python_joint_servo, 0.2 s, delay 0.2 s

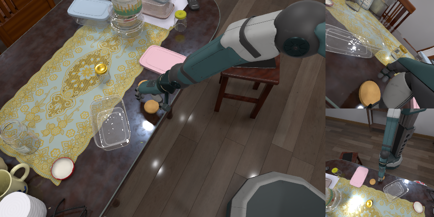R joints -46 89 56 -2 0, 528 505 30, 0 0 -100, 69 72 0, 71, tips 15 4 125, 21 90 126, 4 90 126. Torso joints 815. Camera 19 569 840, 50 -11 -86, -27 -96 -4
arm.servo_j([-0.802, 1.555, 0.972, -0.029, -0.003])
arm.gripper.move(0.071)
arm.move_thumb(0.015, 0.004, 0.125)
arm.move_index(0.021, 0.090, 0.126)
arm.move_middle(0.004, 0.090, 0.126)
torso.move(0.815)

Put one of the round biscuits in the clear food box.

arm.servo_j([-0.810, 1.621, 0.888, -0.013, 0.000])
arm.gripper.move(0.072)
